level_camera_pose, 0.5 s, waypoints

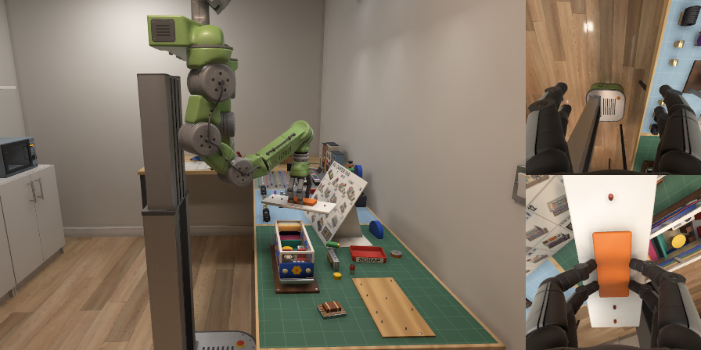R 144 408 1290, 0 100 0, -46 0 -89, 43, tips 19 -29 146, 18 30 146, -18 30 146, -18 -29 146. L -193 402 1815, 0 100 -1, 100 0 5, 126, tips 18 74 147, 18 -74 147, -18 -74 147, -18 74 147. Base. Camera 1407, 0 24 97, 100 0 0
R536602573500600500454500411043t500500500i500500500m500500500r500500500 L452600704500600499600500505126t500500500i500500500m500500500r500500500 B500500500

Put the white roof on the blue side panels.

R542602548500600499408499460028t500529489i500457480m500458481r500541482 L452601704500600500600500505126
